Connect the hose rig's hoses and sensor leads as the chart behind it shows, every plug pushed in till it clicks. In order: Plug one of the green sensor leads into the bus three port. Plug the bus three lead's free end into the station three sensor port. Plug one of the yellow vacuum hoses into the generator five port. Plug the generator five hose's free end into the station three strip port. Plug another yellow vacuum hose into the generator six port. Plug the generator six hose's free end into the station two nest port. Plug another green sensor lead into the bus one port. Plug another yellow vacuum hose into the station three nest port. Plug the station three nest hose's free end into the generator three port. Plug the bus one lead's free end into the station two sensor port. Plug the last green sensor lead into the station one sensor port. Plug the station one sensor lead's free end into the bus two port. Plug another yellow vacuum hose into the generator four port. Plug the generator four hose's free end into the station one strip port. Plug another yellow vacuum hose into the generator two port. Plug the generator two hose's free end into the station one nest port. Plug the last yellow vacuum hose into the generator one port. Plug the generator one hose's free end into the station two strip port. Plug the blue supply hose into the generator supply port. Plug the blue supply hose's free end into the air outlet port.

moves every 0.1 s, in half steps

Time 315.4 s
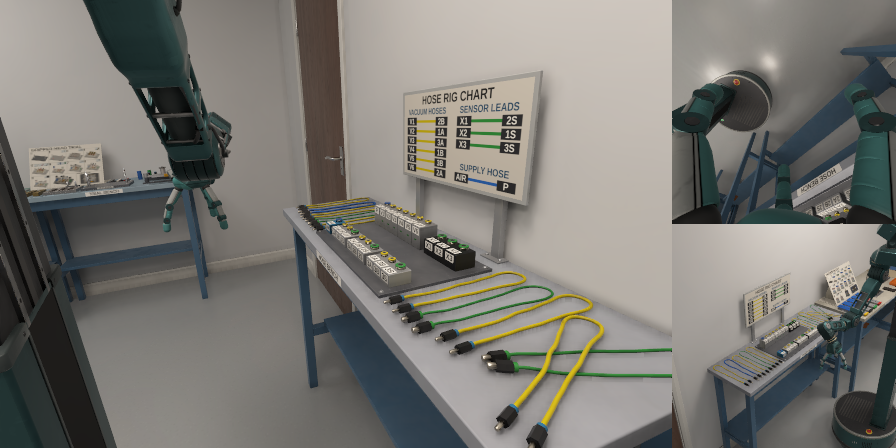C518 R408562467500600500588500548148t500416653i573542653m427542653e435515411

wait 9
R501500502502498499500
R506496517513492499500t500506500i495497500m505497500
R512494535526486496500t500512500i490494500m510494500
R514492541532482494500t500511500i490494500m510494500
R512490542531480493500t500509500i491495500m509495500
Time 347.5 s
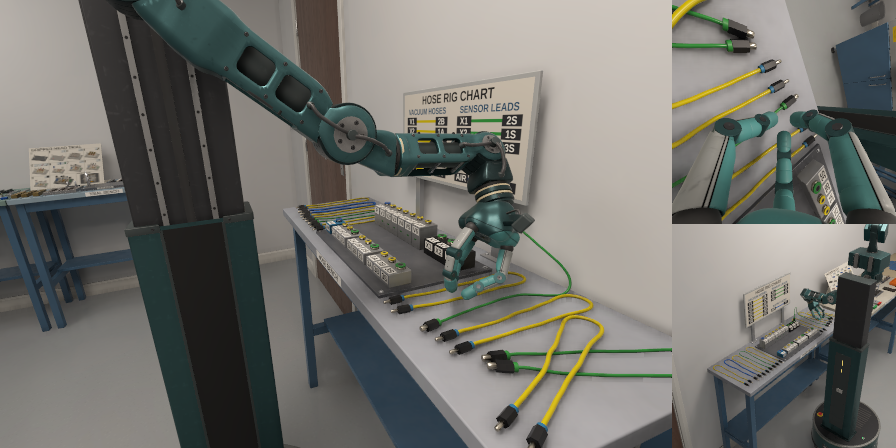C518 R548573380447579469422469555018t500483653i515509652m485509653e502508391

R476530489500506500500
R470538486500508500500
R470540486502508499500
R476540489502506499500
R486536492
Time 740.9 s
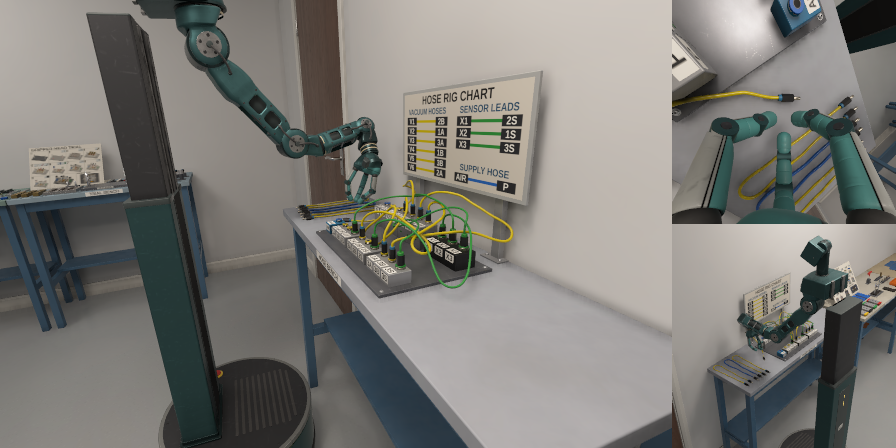C518 R513569538464593488429482568021t500481652i516509652m484509652e464520528

R471486514509508469500
R472490515509508469500
R472496515509508469500
R475506513510508470500
R480516510507506474500
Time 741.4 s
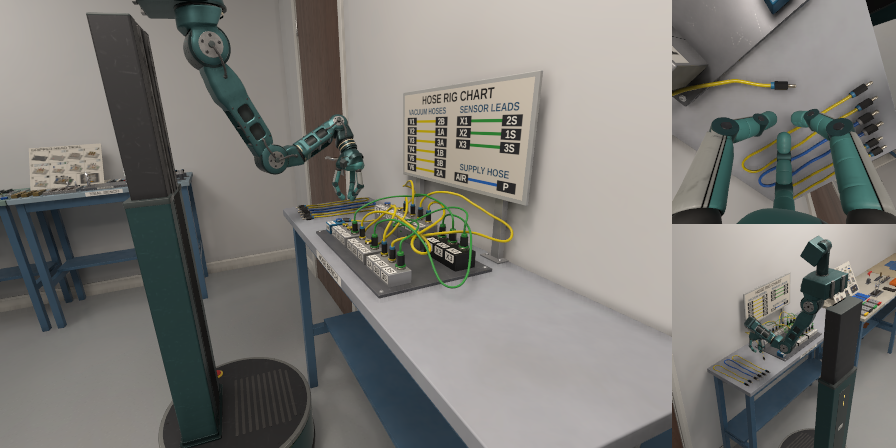C518 R506569542492600497431497573021t500481652i516509652m484510652e447531524

R487526506506504482500
R497530502504504488500
R500520500503502493500
hold
hold
hold
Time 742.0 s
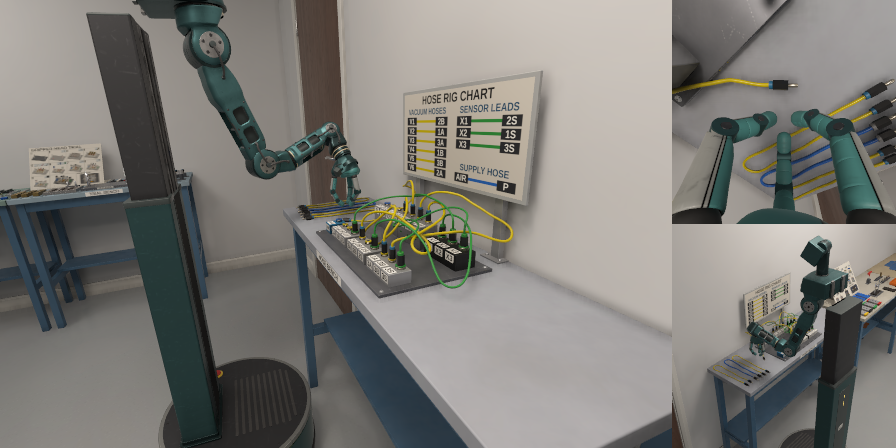C518 R506573543500600500433500574021t500481652i516509652m484510652e441534521

R510510482
R520520464
R524526452
R525530449
R521534458
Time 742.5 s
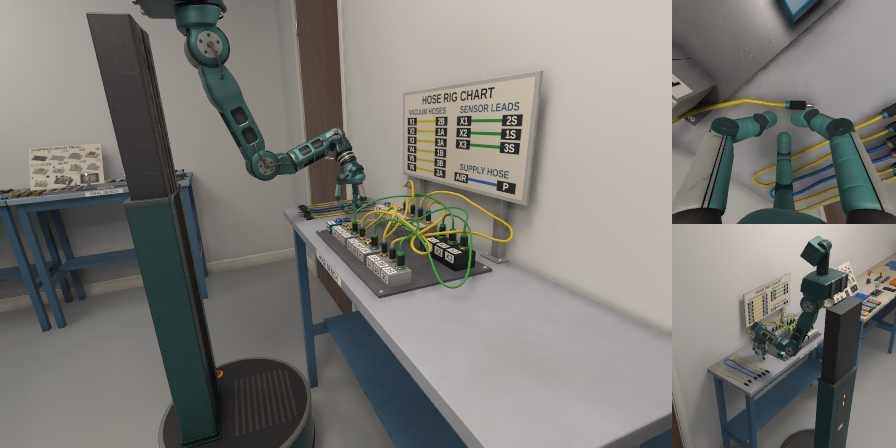C518 R510579533500600500433500574021t500481652i516509652m484510652e441534517

R512538474
R504534488
R502526496
R502514499
R500506500
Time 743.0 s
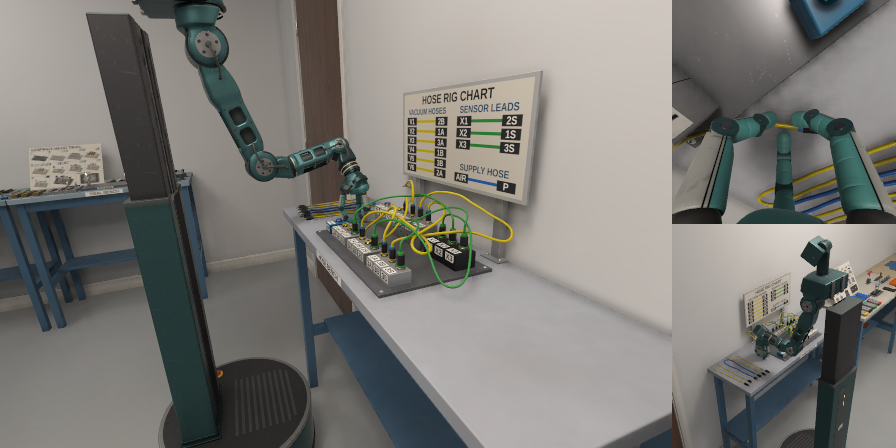C518 R512585530500600500432500574020t500482652i516509652m484509652e441534516

Rt500504501i497498501m503498501
hold
Rt500504500i496498500m504498500
Rt500505500i495497500m505497500
Rt500503498i496498498m504498498
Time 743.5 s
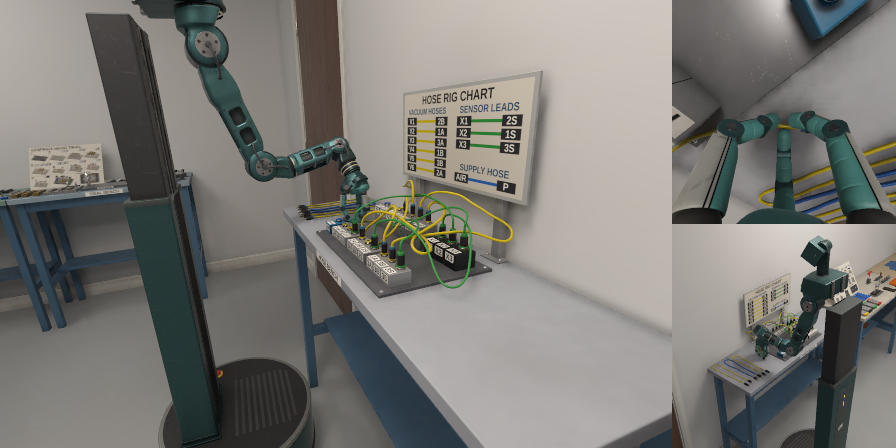C518 R512585530500600500433500574011t500487652i512507652m488507652e441534516

Rt500509496i490494494m511494494
Rt500514493i483490489m517490489
Rt500514493i483490489m518490489
R498500501
R498494501
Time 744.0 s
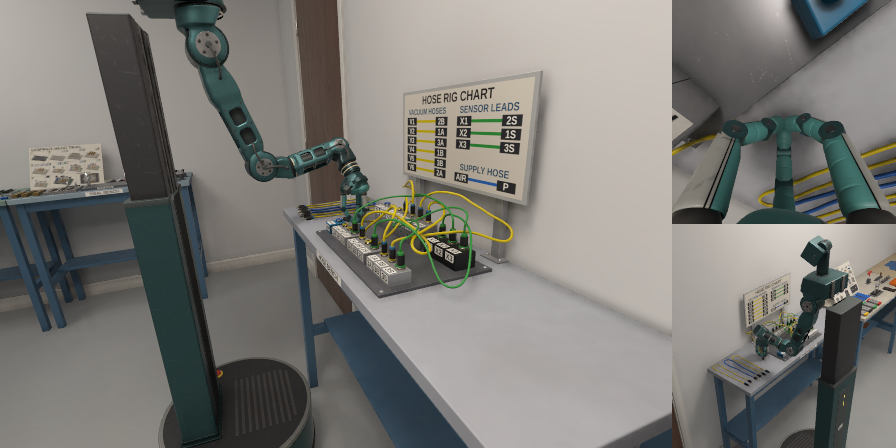C518 R512586530500600500433500574001t500492650i507504650m491505651e441535516

R498492501
hold
hold
hold
Ri486492491
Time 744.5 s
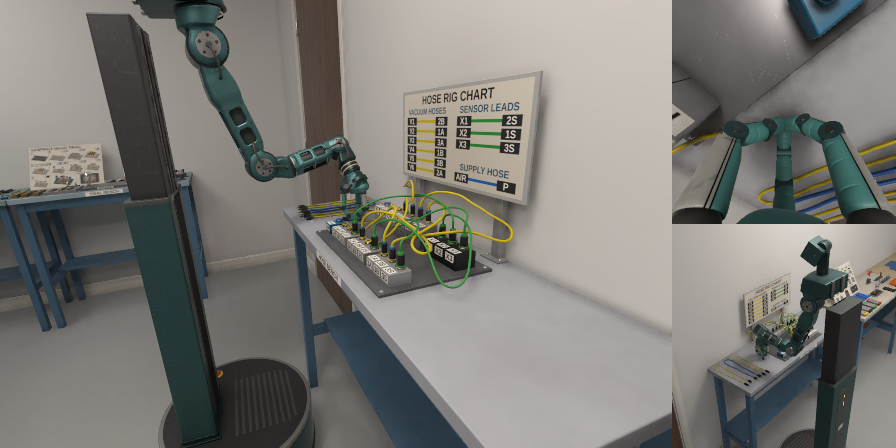C518 R512585530500600500433500574000t500493650i506504650m491505651e440535516

R498492501
R496478500
R484472505
R464478511
R447486517
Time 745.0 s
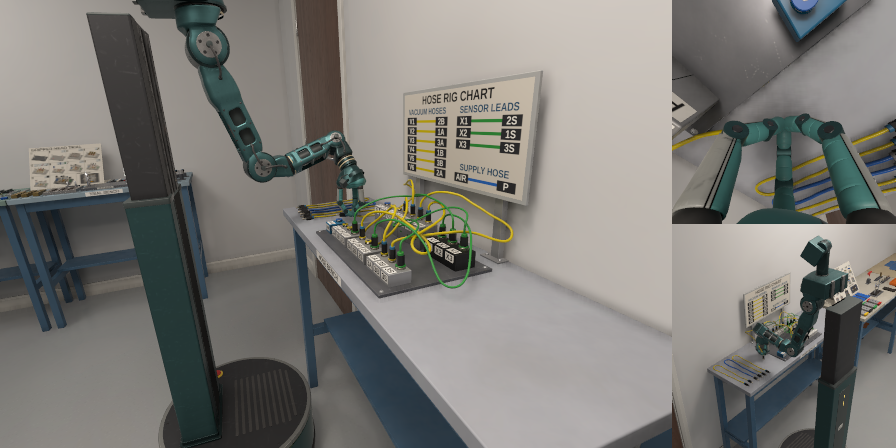C518 R510580531500600500433500574000t500494650i506504650m491505651e438535515

R436494521
R436504521
R447516517
R464526511
R483530506
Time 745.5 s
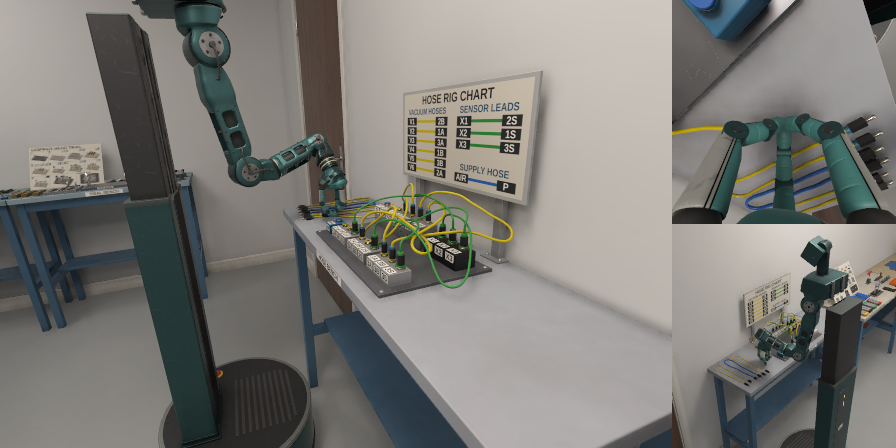C518 R494581535501600500433500574000t500494650i506504650m491505651e428538513

R494524501
hold
hold
hold
hold
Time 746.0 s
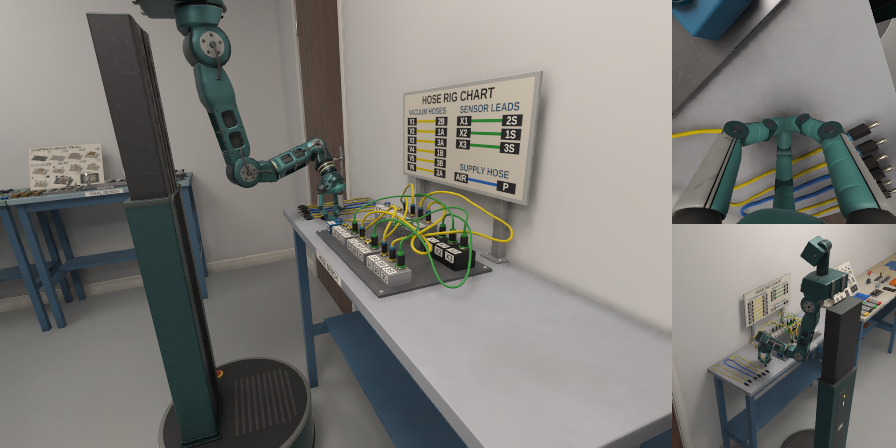C518 R493585536500600500433500574000t500494650i506504650m491505651e427538512

Rt500508495i487493491m515491490
Rt500501499i495497496m507496495
Rt500491502i505503501m497502500
Rt500488503i510506502m493504501
Rt500487503i511506503m493504501
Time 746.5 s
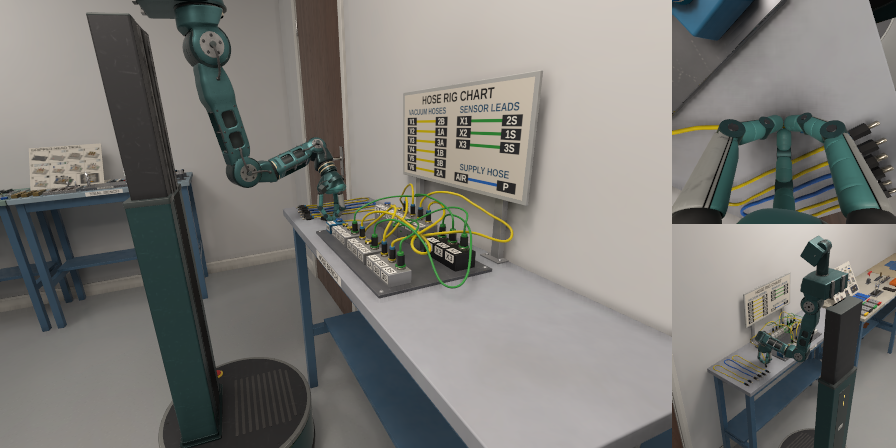C518 R493585536500600500433500574009t500487651i510506651m488507651e427538512

Ri507504502
Rt500498501i502501501m498501501
Rt500501500
R500494500
R501482502
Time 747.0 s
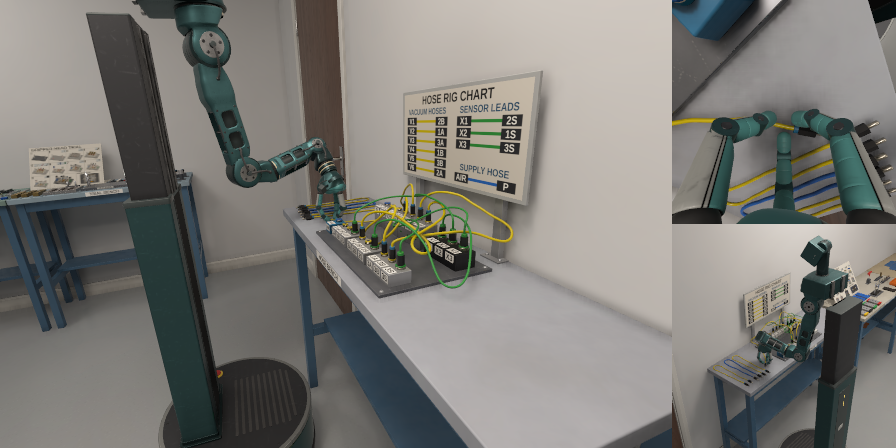C518 R493585536500600500433500574022t500481653i516510653m483510653e427538512

R501466502
R500452500
R499446498
R500448500
R500460500
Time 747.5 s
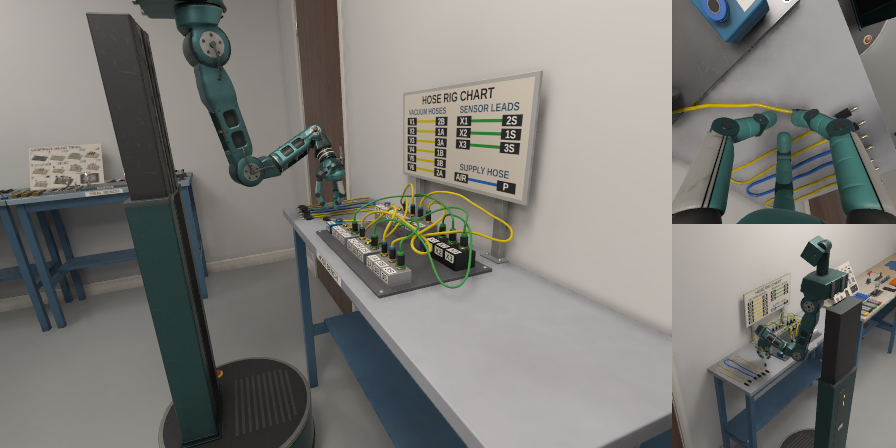C518 R493574536500600500433500574021t500481652i516509653m483510653e430537514

R500480500
hold
hold
R500480500497496495500
R500460500494492487500
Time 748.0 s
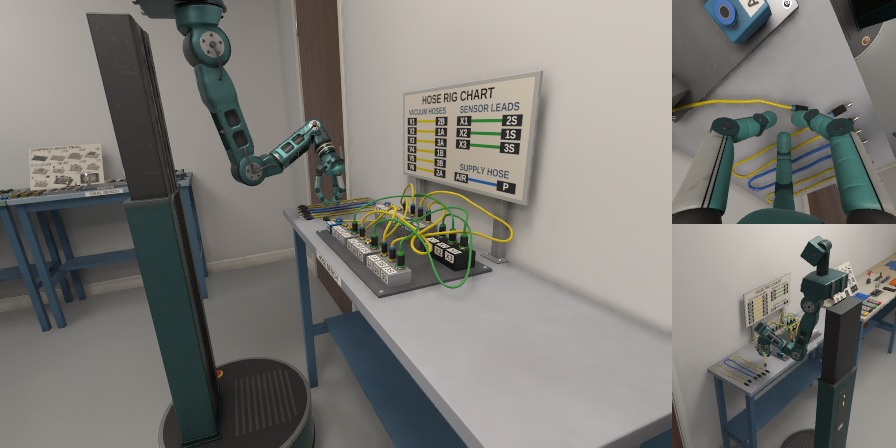C518 R493570536500600500432500574021t500481652i516509653m483510653e430537514

R498450501492488484500
R497450502491486482500
R497446502489484479500
R497444499488482477500
R497446499489482479500
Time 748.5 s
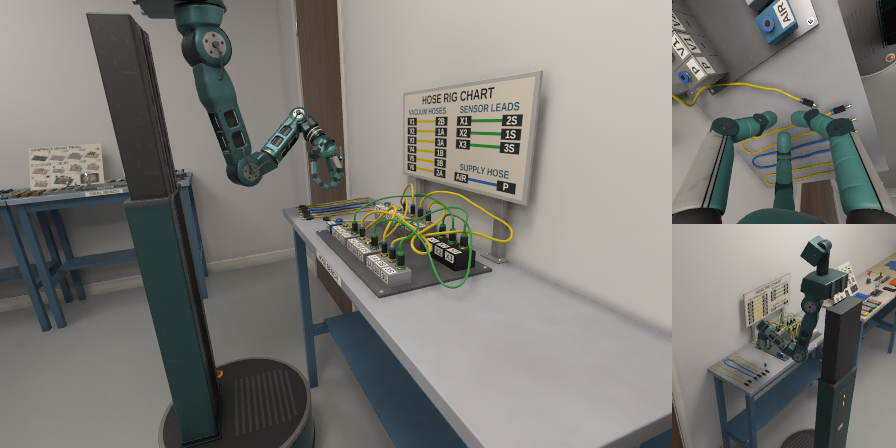C518 R493554536520598492425521562021t500481652i516509653m483510653e427538514

R498450501491484482500
R500452500492488484500
R500458500494490487500
R500474500496494493500
hold
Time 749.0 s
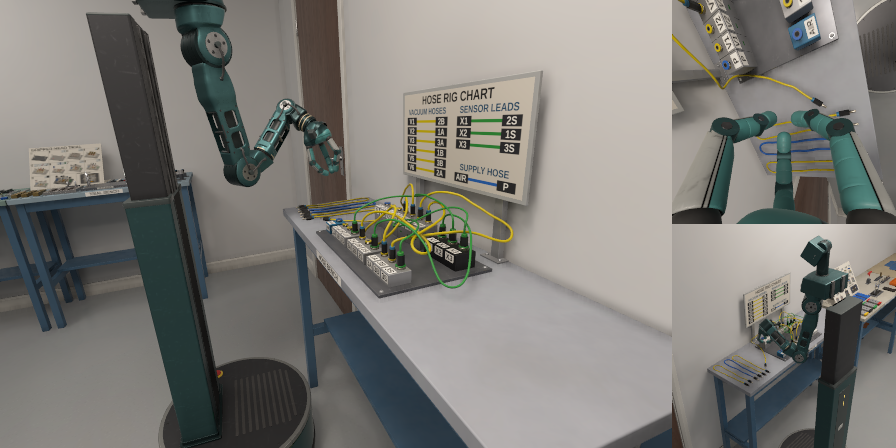C518 R493543536534593489422535552021t500481652i516509653m483510653e425538515

R500500500
hold
hold
B500500497
B500500491
B500500483
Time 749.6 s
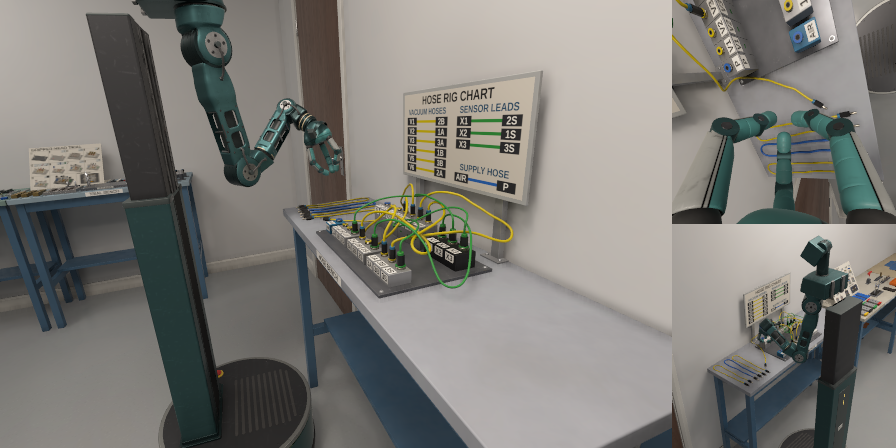C518 R494543534534593488423535553021t500481652i516509653m483510653e426538514

B500500475
B500500468
B500500462
R501500497 B500500456
B500500450
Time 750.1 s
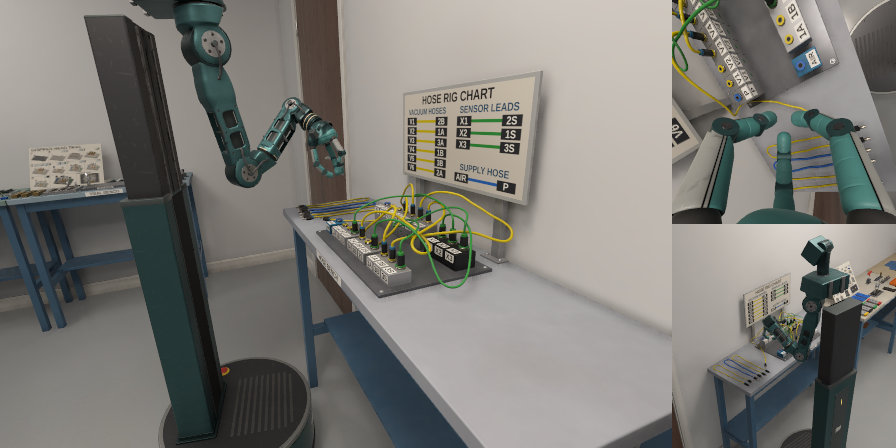C518 R498543521532593483431535563021t500481652i516509653m483510653e427538511

B500500444
B500500439
B500500434
B500500430
B500500425
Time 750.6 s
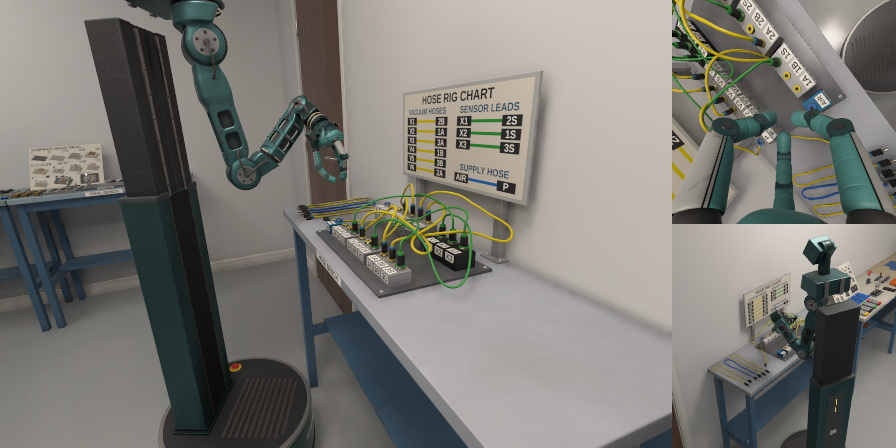C518 R500543496527593476448535578021t500481652i516509653m483510653e429538503

B500500422
B500500420
B500500417
B500500415
B500500415
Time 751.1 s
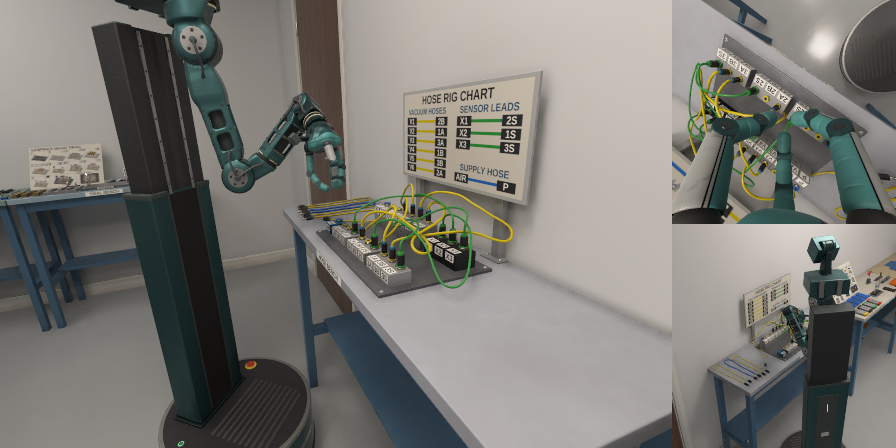C518 R495543468519593470471535589021t500481652i516509653m483510653e429538493

B500500414
B500500414
B500500415
B500500416
B500500418
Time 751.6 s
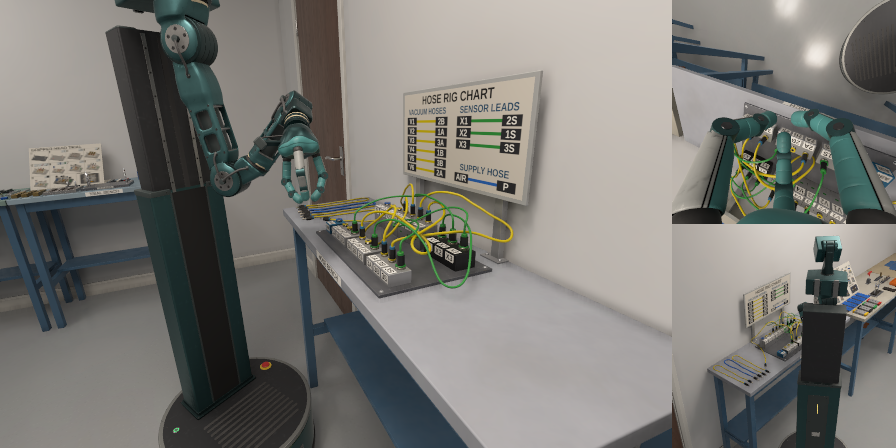C518 R479543436508593465503535594021t500481652i516509653m483510653e426538484

B500500420
B500500424
B500500428
B500500432
B500500436
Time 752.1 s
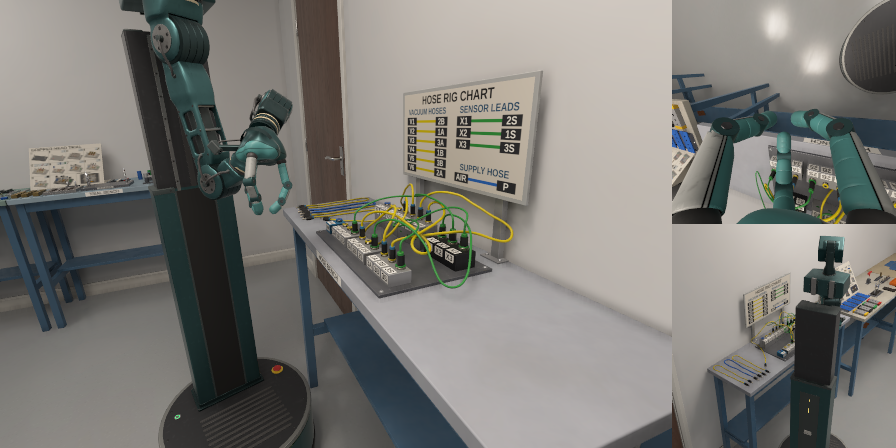C518 R459543416498593464528535589021t500481652i516509653m483510653e421538476

B500500441
B500500447
B500500453
B500500459
B500500465
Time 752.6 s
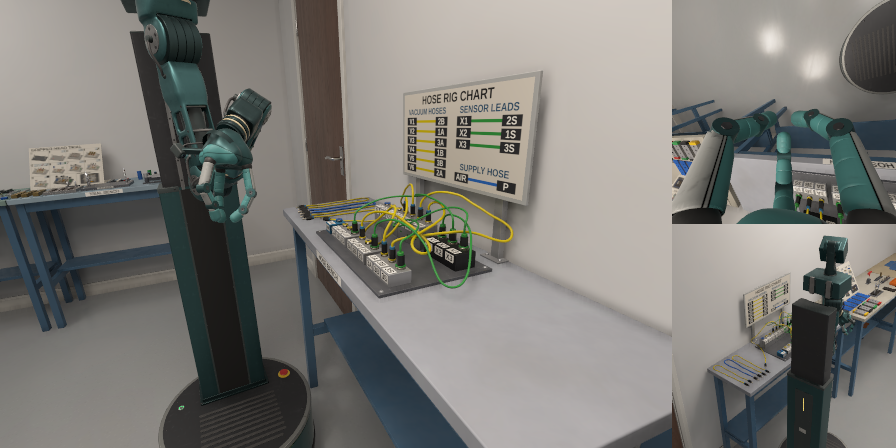C518 R443543406492593465544535583021t500481652i516509653m483510653e416538472

B500500472
B500500479
R503500501 B500500486
hold
B494500499
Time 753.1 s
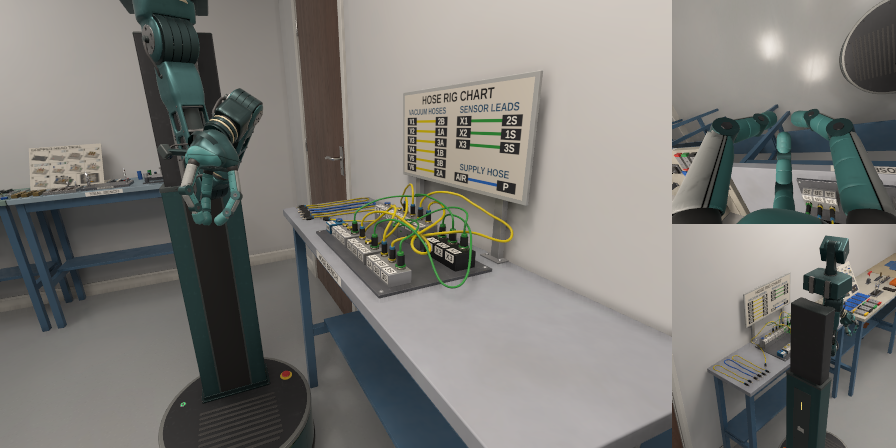C518 R438543404490593466549535580021t500481652i516509653m483510653e414538471

B482500500
B467500500
B454500501
B445500501
B443500501
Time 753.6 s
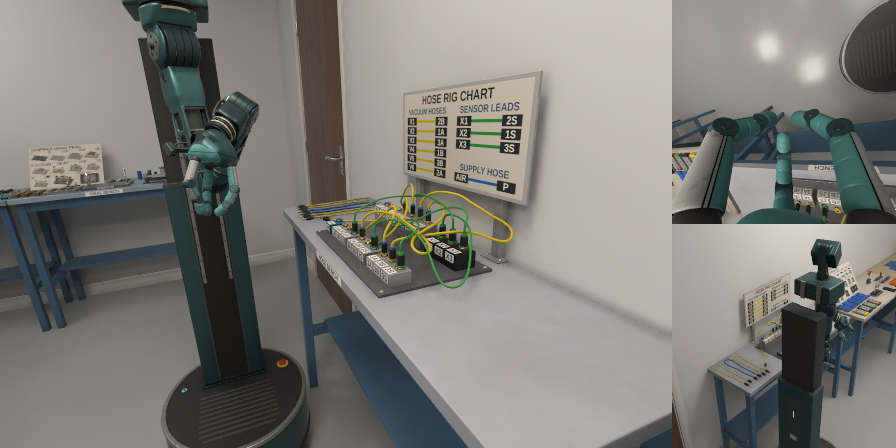C518 R432543421490593466549535580021t500481652i516509653m483510653e408538488

R499498503 B447500500
B456500500
B469500500
B485500500
hold
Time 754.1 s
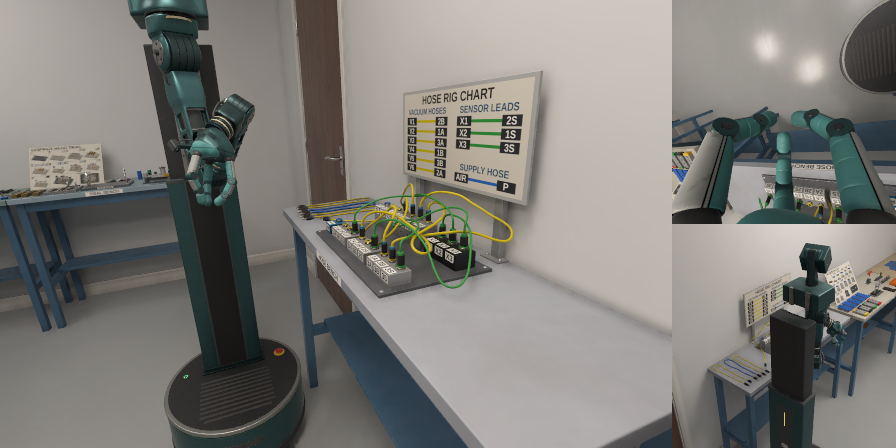C518 R425542442490593465549535580021t500481652i516509653m483510653e401538507

hold
hold
hold
hold
hold
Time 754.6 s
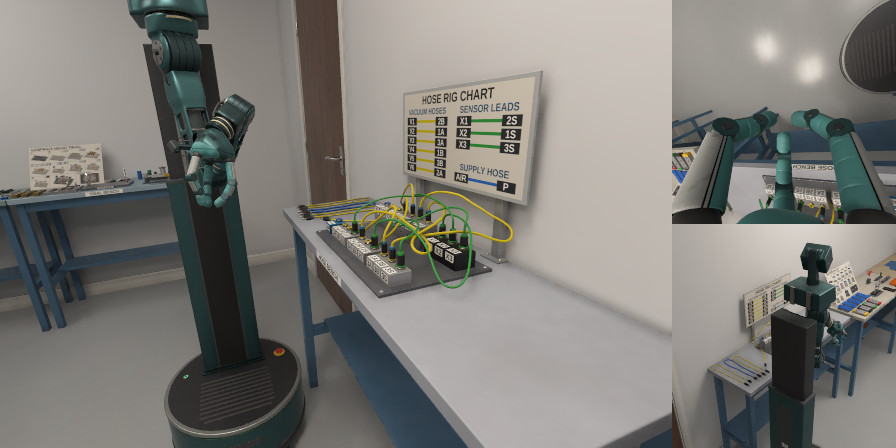C518 R425543441490593466549535580021t500481652i516509653m483510653e401538507

hold
hold
R506476506504498502500
R513452518505494504500
R528452537499488506500
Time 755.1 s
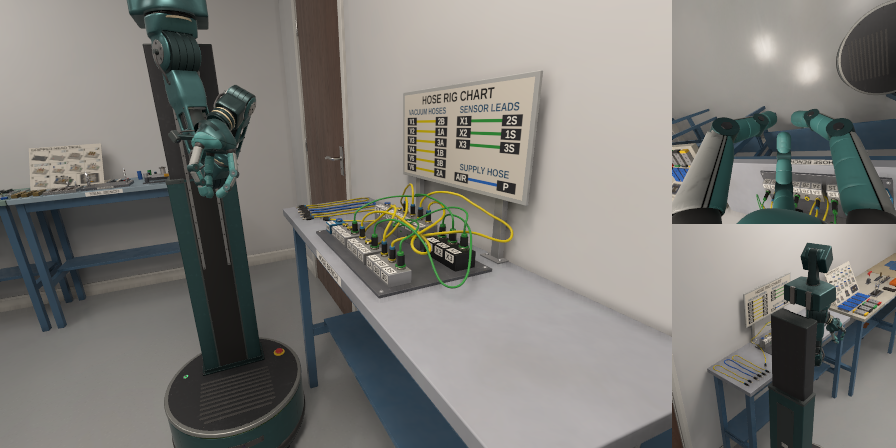C518 R427537443489594467545534582021t500481652i516509653m483510653e405537505

R538470554494482509500
R549484571490478511500
R556492578487474510500
R560498581487470510500
R561500582489468512500
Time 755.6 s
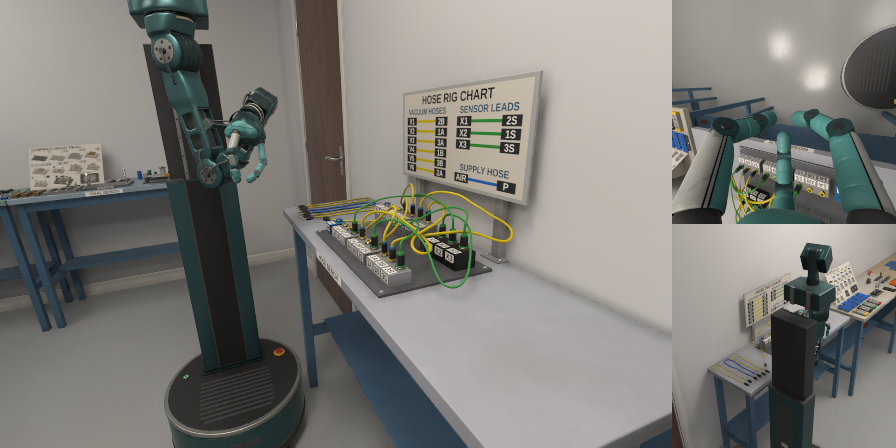C518 R441533462490588454522547586021t500481652i516509653m483510653e406537512

R559502583490468511500
R558502582491468508500
R561502582494466509500
R562502584495466508500
R562502584497466507500
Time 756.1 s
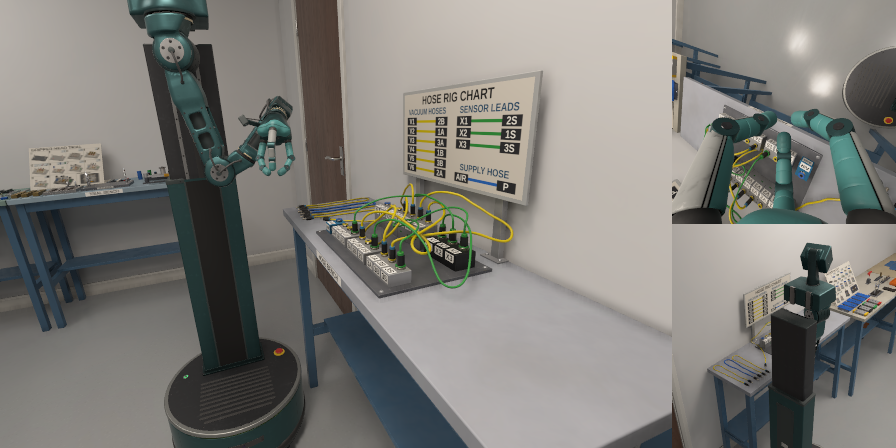C518 R458533484498584445491555583021t500481652i516509653m483510653e408537519

R562502584501468506500
R562506581508468505500
R561512580513468501500
R557520576519470500500
R553526570524472501500
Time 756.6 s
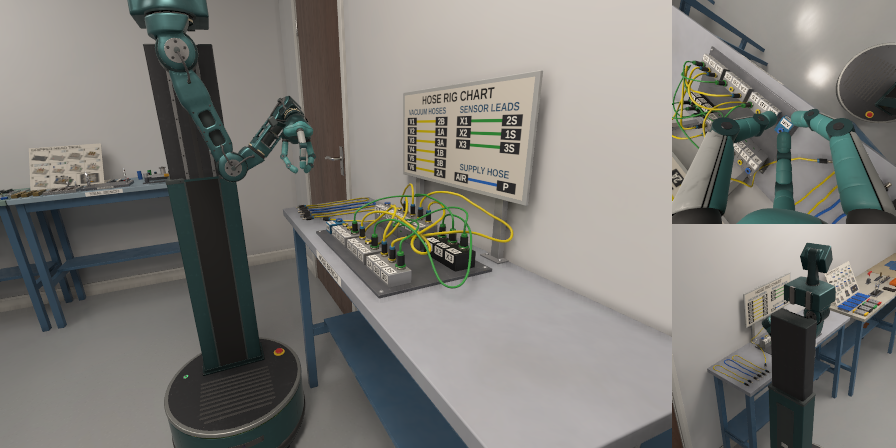C518 R472535504509587452468548582021t500481652i516509653m483510653e414535526

R549532564529476501500
R545534557532478502500
R542540552533482503500
R540546548532486506500
R539550547534492509500
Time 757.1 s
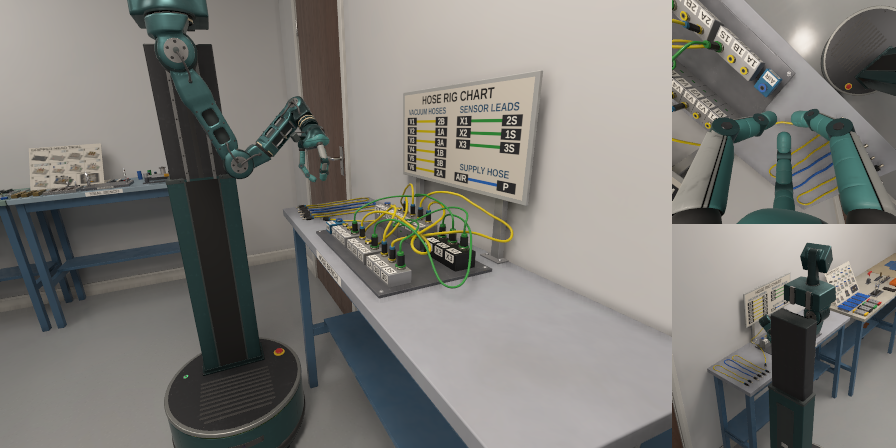C518 R485547521511598482451521585021t500481652i516509653m483510653e419533527

R537550545535496514500
R536554543531498519500
R535556542527502521500
R532554536522508524500
R526552531517512527500
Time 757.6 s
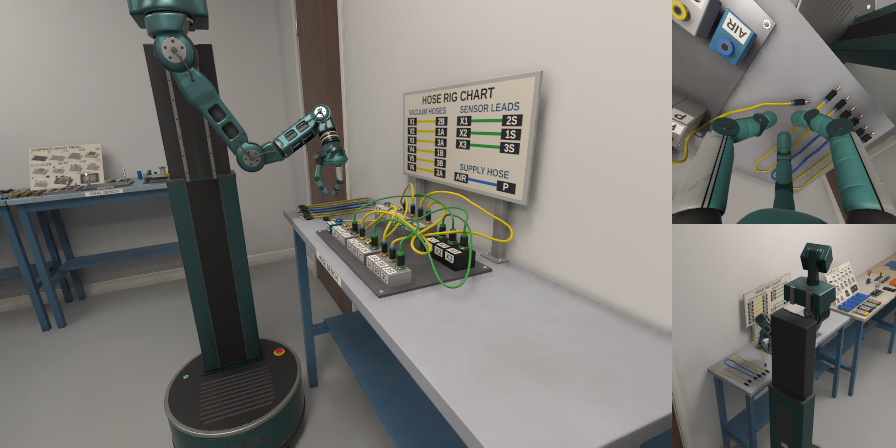C518 R494562533491599507453490588021t500481652i516509653m483510653e430528528

R521548522512514528500
R514542515508516528500
R509530506502518529500
R506520501497518530500
R503514501496516528500
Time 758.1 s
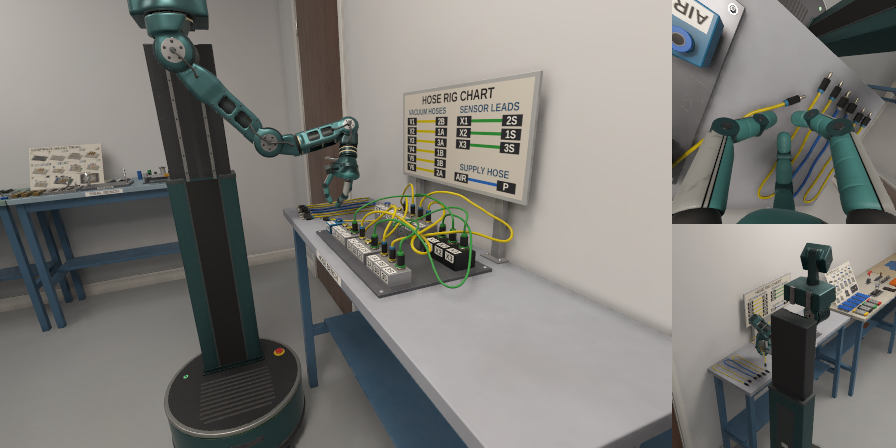C518 R496571536466593514472476593021t500481652i516509653m483510653e445518529

R502510499497514525500
R502506499498512523500
R502504499496512519500
R500502500496508512500
hold
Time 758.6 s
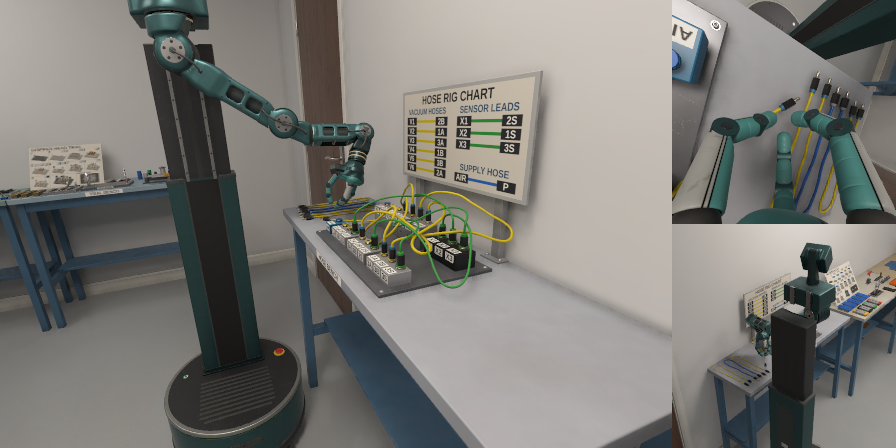C518 R496572536452586515485475596021t500481652i516509653m483510653e458504530

hold
hold
R500498500502494492500
R500496500502490485500
R496496500503488479500
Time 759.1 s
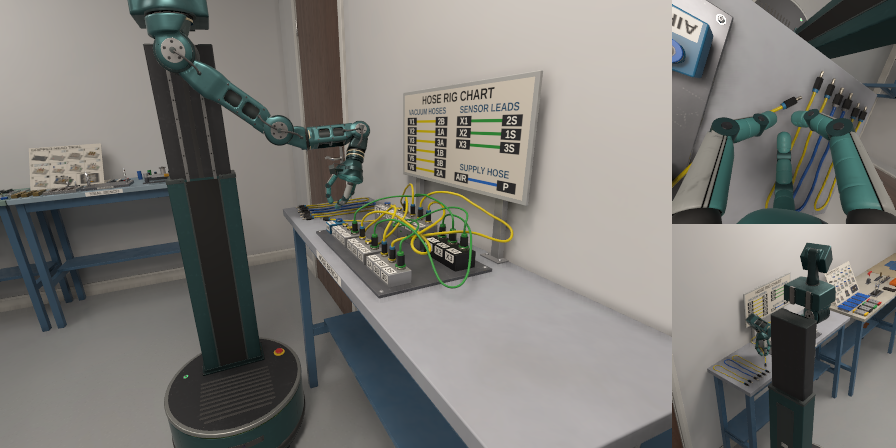C518 R497572536458590514479475595021t500481652i516509653m483510653e454509530

R496494500503486475500
R496492500501484471500
R497486499496482472500
R497476502490480473500
R497464502485480476500
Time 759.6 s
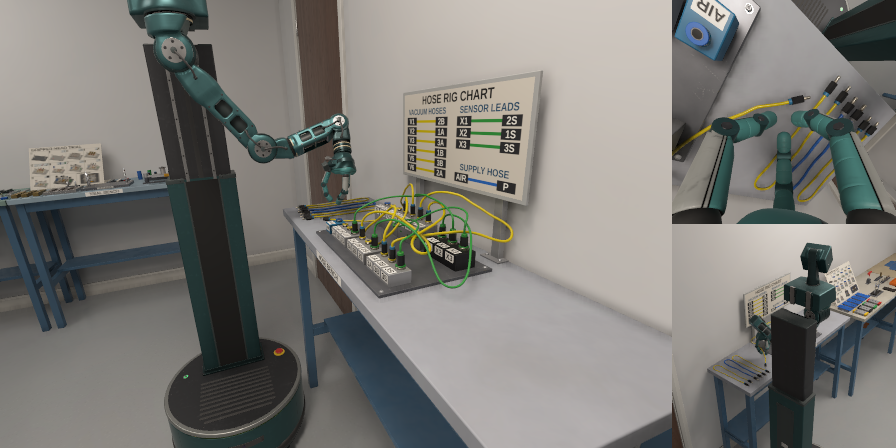C518 R496567536481598505458487590021t500481652i516509653m483510653e439522530

R497456502482480478500
R497452502477482479500
R498444504473486479500
R498440504473488479500
R498450501479484478500
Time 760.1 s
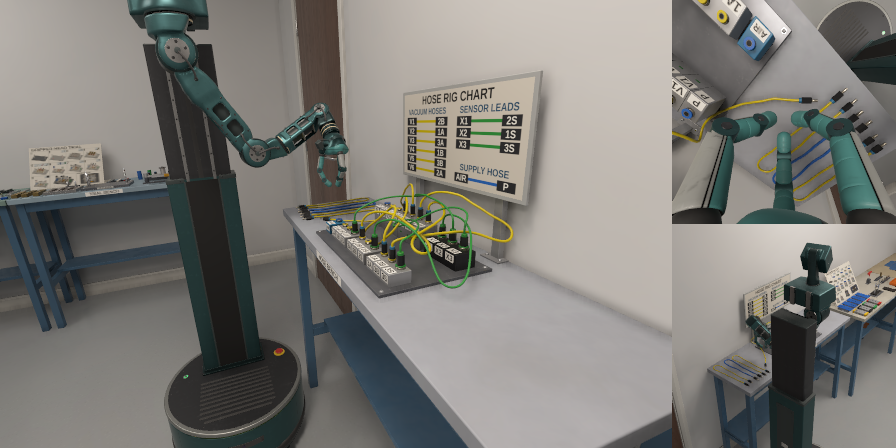C518 R496554536499599484447513584021t500481652i516509653m483510653e432526535

R498462501485480476500
R496466500488482477500
R496466500488482477500
R497470499490484480500
R497474499493488485500
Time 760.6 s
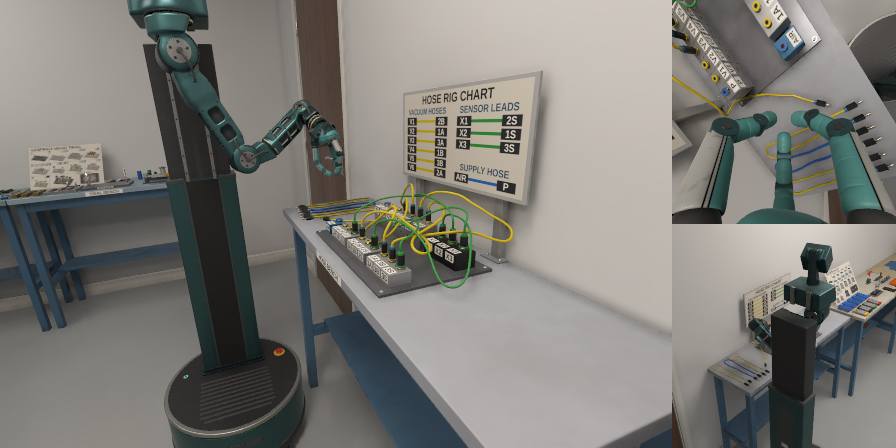C518 R496544536525593474438535570021t500481652i516509653m483510653e423530535

R500484500496494490500
hold
hold
hold
B495500500
B483500500
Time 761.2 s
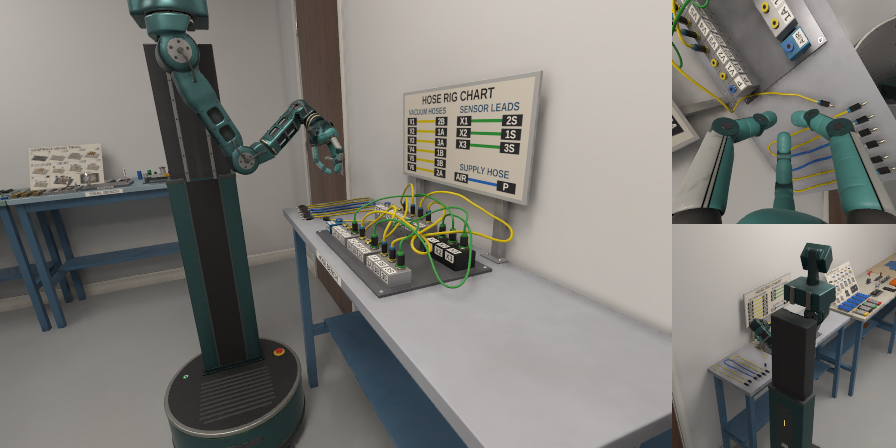C518 R496543536528592474438538569021t500481652i516509653m483510653e421531535

B469500499
B461500499
B463500499
B475500499
B490500502
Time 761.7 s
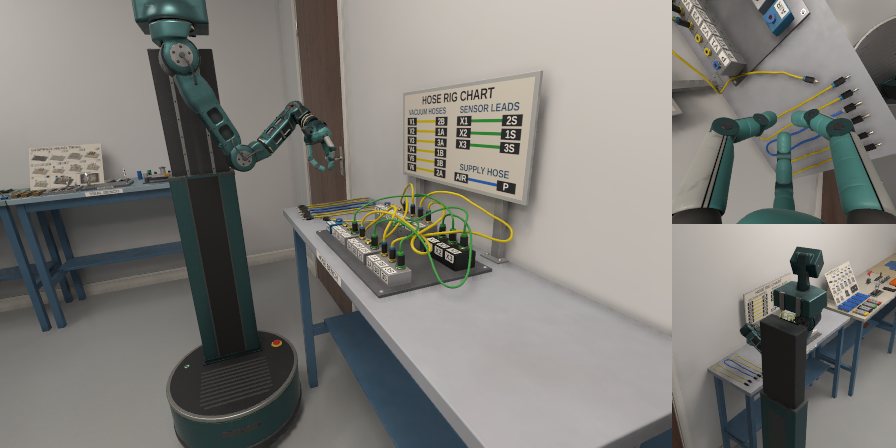C518 R490542554528592473439539569021t500481652i516509653m483510653e416531551

B500500512
B502500526
R502502496 B501500541
B500500554
R495498515 B500500564
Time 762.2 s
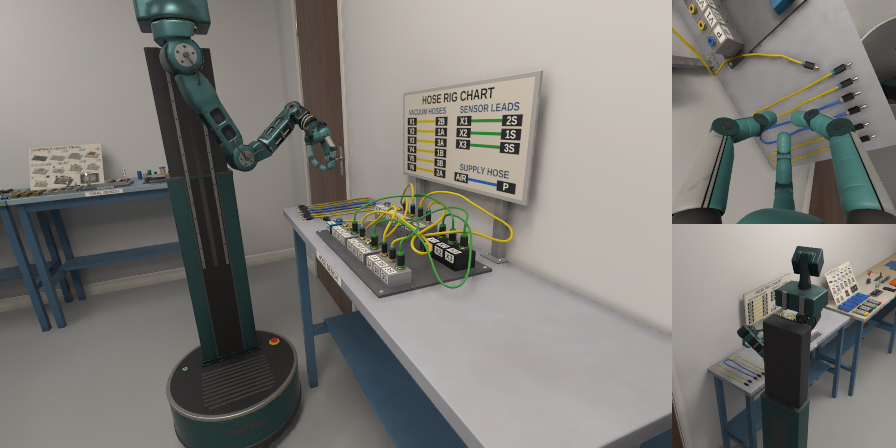C518 R490543564530593477431538562021t500481652i516509653m483510653e415531555

R497498507 B500500571
B500500574
B500500574
B500500571
B500500565
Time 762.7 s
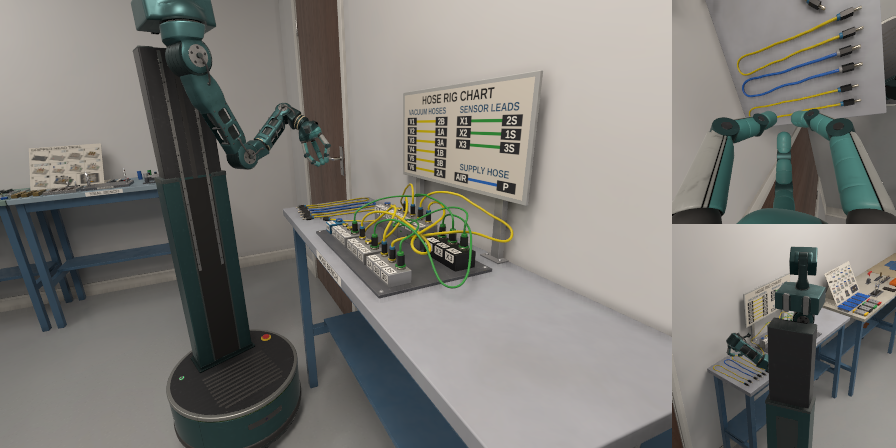C518 R482543593535593486417538542021t500481652i516509653m483510653e413531565

B500500557
B500500545
B500500532
B500500517
R502500496
